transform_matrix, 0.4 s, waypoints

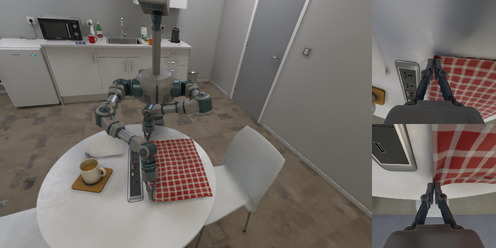R 747 -54 793, 50 5 -86, -14 99 -2, 2. L 338 -72 789, -1 -8 -100, -12 99 -8, 2. Base. Camera 1241 -57 1562, -79 20 -57, 18 98 10
right matrix: -0.853 -0.137 0.503 0.747 -0.128 0.990 0.053 -0.054 -0.505 -0.020 -0.863 0.793; gripper: 0.002
left matrix: -0.992 -0.123 -0.008 0.338 -0.122 0.989 -0.080 -0.072 0.018 -0.079 -0.997 0.789; gripper: 0.002
base: 0.000 0.000 0.000

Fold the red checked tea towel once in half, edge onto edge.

right matrix: -0.879 -0.092 0.469 0.749 -0.091 0.996 0.024 -0.066 -0.469 -0.021 -0.883 0.777; gripper: 0.000
left matrix: -0.996 -0.084 -0.005 0.339 -0.083 0.995 -0.058 -0.085 0.009 -0.057 -0.998 0.773; gripper: 0.000
